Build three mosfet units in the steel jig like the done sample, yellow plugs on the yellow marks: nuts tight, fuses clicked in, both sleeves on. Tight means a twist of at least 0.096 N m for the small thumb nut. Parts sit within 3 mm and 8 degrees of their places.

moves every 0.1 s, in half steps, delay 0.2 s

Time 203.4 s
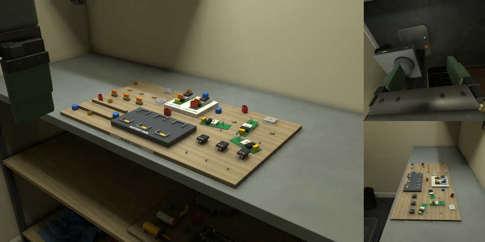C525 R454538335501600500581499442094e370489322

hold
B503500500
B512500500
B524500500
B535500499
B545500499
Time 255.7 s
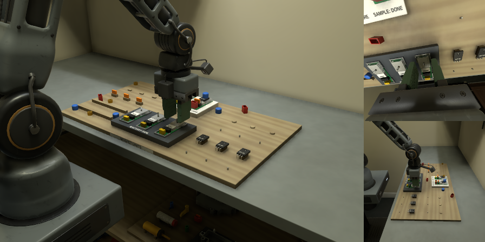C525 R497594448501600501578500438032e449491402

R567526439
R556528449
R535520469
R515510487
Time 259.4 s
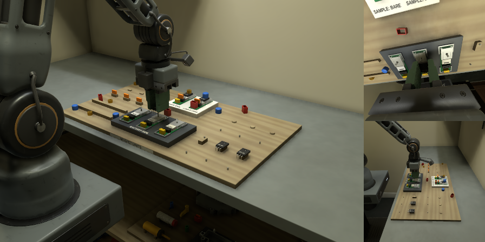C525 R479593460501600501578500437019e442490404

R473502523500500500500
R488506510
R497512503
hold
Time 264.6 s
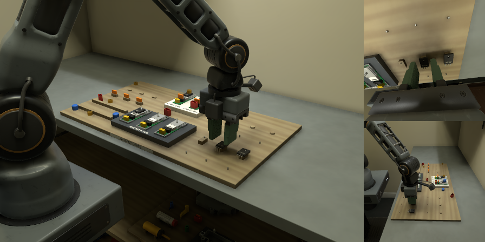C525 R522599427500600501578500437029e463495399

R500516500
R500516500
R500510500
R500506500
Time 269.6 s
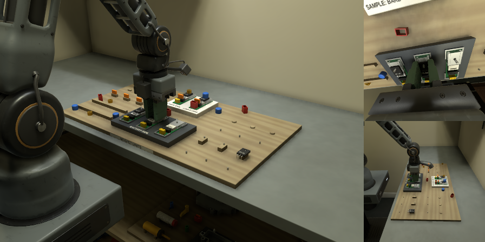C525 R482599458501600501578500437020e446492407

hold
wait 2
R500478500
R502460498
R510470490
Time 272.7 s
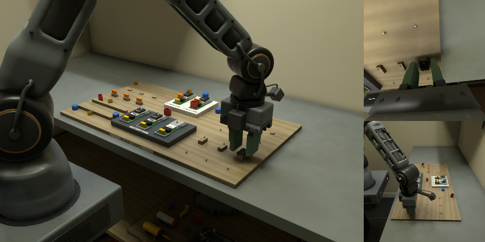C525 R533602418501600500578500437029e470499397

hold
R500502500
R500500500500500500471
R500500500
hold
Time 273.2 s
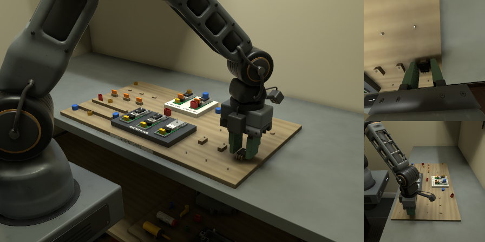C525 R533603418501600500578500437029e471499398

hold
hold
hold
hold
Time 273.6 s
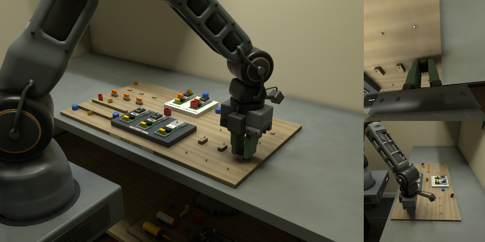C525 R533603418501600500578500437019e471499398

hold
R500478500
R498458502
R488452508
R475458519
R455476537500502500500
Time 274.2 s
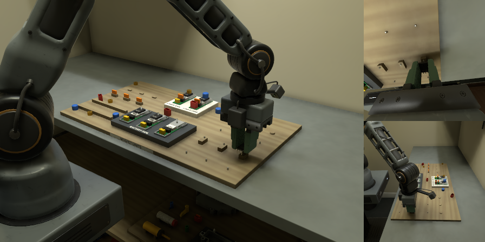C525 R532597419501600501578500437019e466497397

R435492553
R423498561500502500500
R421500563
R421500563
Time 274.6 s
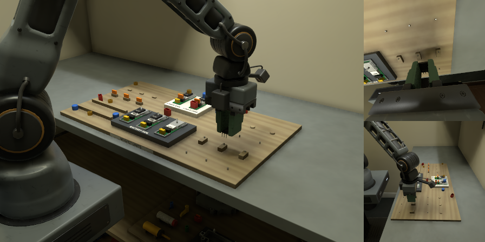C525 R521593428501600500577499436019e457493398

R421500563
R428500558502498502500
R438500548502496502500
R458502534
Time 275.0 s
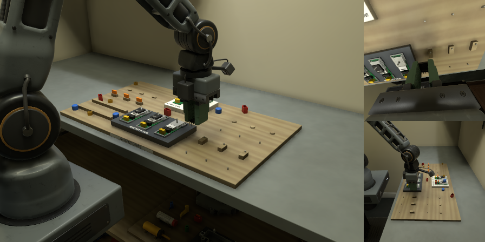C525 R503593441501600500577499436019e449491400

R475502521
R490506510500500500500
R497510503
R500510500
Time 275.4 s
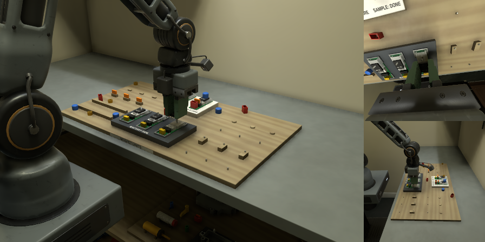C525 R495593448500600501578500437019e447491401

hold
hold
hold
hold
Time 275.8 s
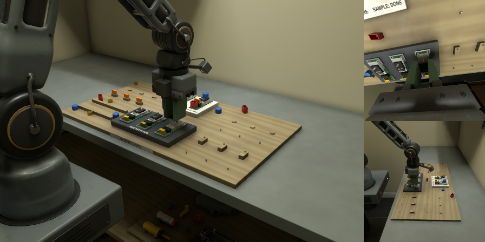C525 R495595448500600501578500437019e448491402

R500504500
R500508500
R500510500
R500510500
R500510500
R500510500
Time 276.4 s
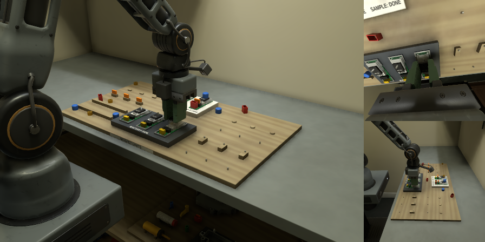C525 R495597448500600501578500437019e449491403

R500510500
R500508500
R500506500
R500502500
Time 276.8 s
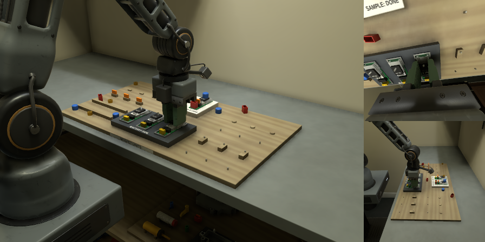C525 R495599448500600501578500437019e450492404

hold
hold
R500500500500500500510
R500500500500500500507
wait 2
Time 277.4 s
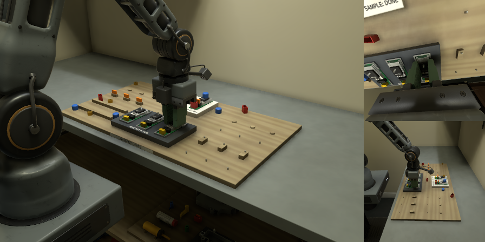C525 R495599448500600501578500437020e450492404

hold
hold
hold
hold
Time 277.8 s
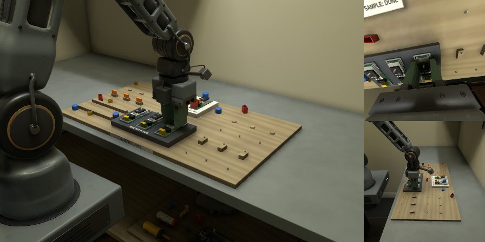C525 R494599448500600501578500437026e450492404

R500480500
R498462502500498500500
R487470512500488500500
R476490527500474500494
R452500553500452500500
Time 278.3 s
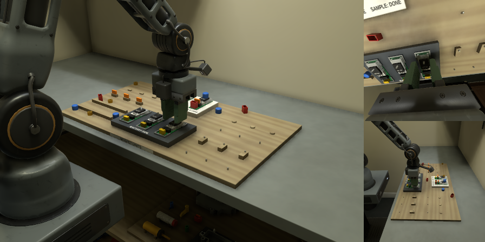C525 R494594449501600501579500438026e447491402

R429500575500432500500
R418500586500422500500
R415502590500420500500
R415500590502420500500
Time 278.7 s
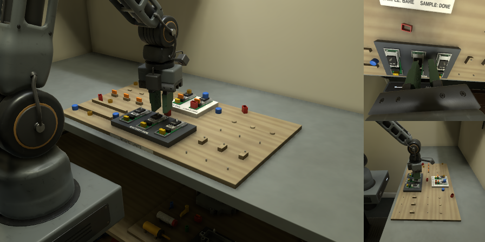C525 R481594462501600501597499476020e444491407

R413500591502422502500
R413500591500424502500
R415504590500426500500
R423514581500434500500
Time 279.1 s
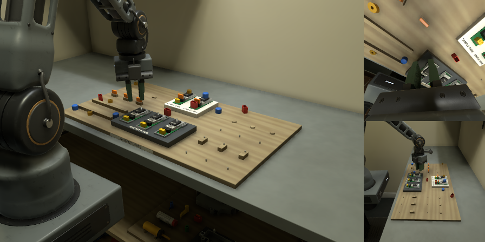C525 R462594481500600501594500535020e440495417

R436526570502446500500
R454526551502462500500
R473518531502476500500
R487510514
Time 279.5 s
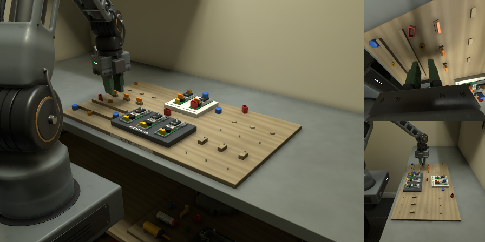C525 R446597498501600501568499573020e436501429

R497502503500498502500
hold
R502500500500500500500
hold
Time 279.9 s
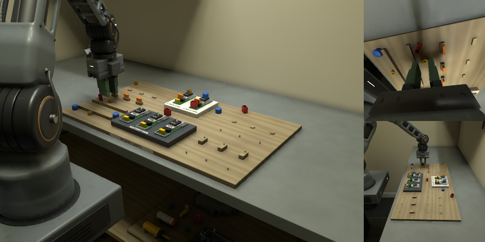C525 R443599501500600501563500578020e436502430

hold
R502516500
R502532500
R502530500
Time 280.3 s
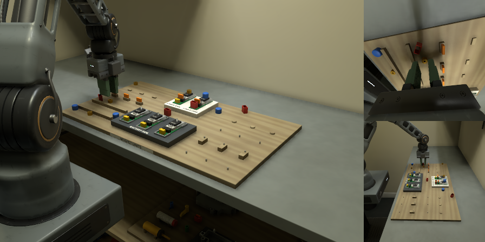C525 R443600501500600501563499578020e436502431

R500518500
R500510500
R500506500
hold
